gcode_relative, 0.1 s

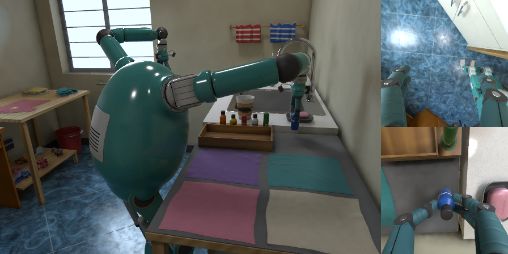R 570 -278 103, 0 0 -100, 73 69 0, 24, tips 0 -20 145, 12 21 146, -12 22 146. L 319 454 206, 0 0 -100, 0 -100 0, 126, tips 0 75 145, 12 -74 147, -12 -74 147. Base. Camera -469 -1082 524, 49 80 -35, 84 -54 -4

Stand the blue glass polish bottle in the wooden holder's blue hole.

T1 G91 G1 X-2.8 Y0.4 Z7.0 A0.0 B0.0 C0.0 S9.3
